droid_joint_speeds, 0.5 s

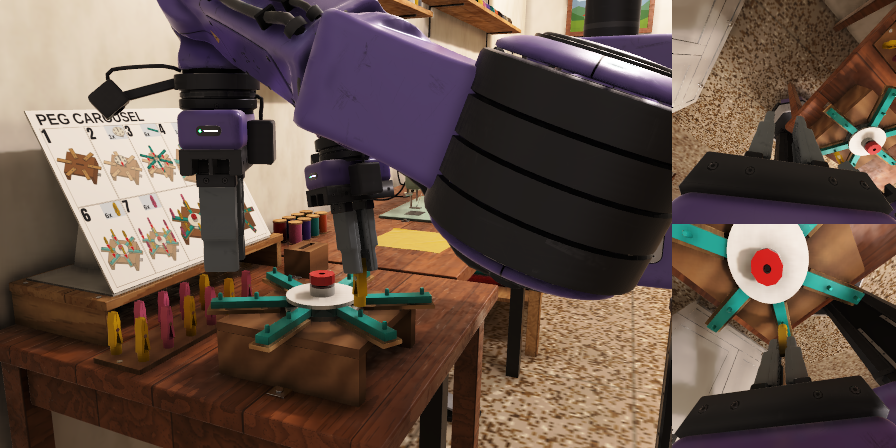R joints 93 -3 92 93 -46 -100 -19, 307 163 157, -20 14 -97, -56 -83 0, 11. L joints 131 95 68 129 48 137 8, 353 376 217, 0 0 -100, 41 -91 0, 28. Torso joints 673. Base. Camera 69 793 346, 38 -90 -21, -92 -39 -1

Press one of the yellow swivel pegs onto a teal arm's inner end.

[-0.04, 0.02, -0.02, 0.03, -0.06, 0.04, -0.04, 1.00, 0.00, 0.00, 0.00, 0.00, 0.00, 0.00, 0.00, 0.71, 0.000, 0.000, 0.000, 0.000]
